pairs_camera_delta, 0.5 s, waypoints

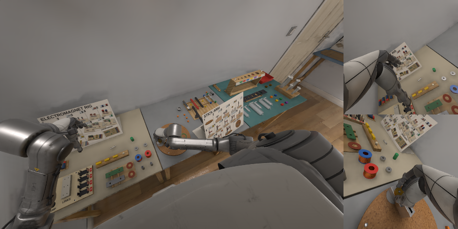R -86 192 851, -1 63 78, -87 -38 30, 20, tips 15 32 134, 26 68 135, 6 68 135, -11 45 61. L -395 97 504, 0 61 79, 41 72 -56, 104, tips 9 10 133, 25 -112 135, 6 -113 135, -11 -113 131. Base. Head -24 52. Camera 850, 0 -61 -79

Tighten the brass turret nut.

R: position x=+0 y=+0 z=-1 rotation rx=+0.8 ry=+28.9 rz=+36.3 grip=-15 thumb thumb_x=+1 thumb_y=+21 thumb_z=-7 index index_x=-1 index_y=-10 index_z=-3 middle middle_x=+0 middle_y=-8 middle_z=-3 ring ring_x=+0 ring_y=+0 ring_z=+0 | L: position x=-3 y=+1 z=+0 rotation rx=+0.0 ry=-0.1 rz=+0.0 | base forward=+0 left=+0 turn_left=+0.0
